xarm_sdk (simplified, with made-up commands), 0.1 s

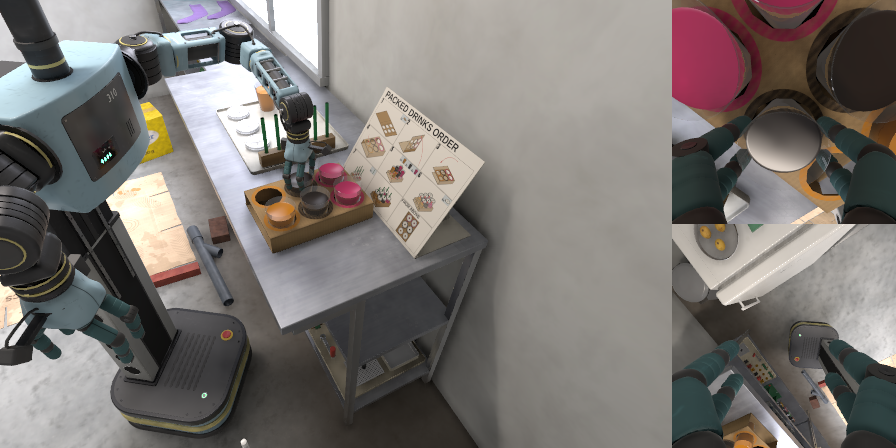R 308 -413 1188, 0 0 -100, -100 -9 0, 84, tips 18 -50 132, 19 50 131, -19 50 131, -19 -50 131. L 451 246 981, 0 0 -100, -16 -99 0, 60, tips 19 38 131, 19 -38 131, -19 -41 131, -19 41 131. Base. Camera 673 -648 1698, -9 71 -70, 99 14 1
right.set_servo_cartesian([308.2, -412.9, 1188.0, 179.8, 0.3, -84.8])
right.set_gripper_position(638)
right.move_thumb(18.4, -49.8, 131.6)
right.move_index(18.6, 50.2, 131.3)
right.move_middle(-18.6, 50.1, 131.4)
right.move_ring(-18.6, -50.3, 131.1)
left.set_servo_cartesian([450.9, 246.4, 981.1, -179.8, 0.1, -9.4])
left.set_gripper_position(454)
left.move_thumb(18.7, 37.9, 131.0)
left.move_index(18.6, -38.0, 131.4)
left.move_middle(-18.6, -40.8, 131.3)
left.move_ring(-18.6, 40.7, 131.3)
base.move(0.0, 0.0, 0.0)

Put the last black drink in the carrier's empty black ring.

right.set_servo_cartesian([308.1, -413.0, 1188.0, 179.9, 0.2, -84.8])
right.move_index(18.6, 50.2, 131.4)
right.move_middle(-18.6, 50.1, 131.5)
right.move_ring(-18.6, -50.2, 130.9)
left.set_servo_cartesian([450.9, 246.8, 1003.6, -179.8, 0.1, -8.9])
left.set_gripper_position(484)
left.move_thumb(18.7, 40.8, 131.0)
left.move_index(18.6, -41.0, 131.4)
left.move_middle(-18.6, -43.8, 131.3)
left.move_ring(-18.6, 43.7, 131.3)
base.move(0.1, -0.1, 0.0)
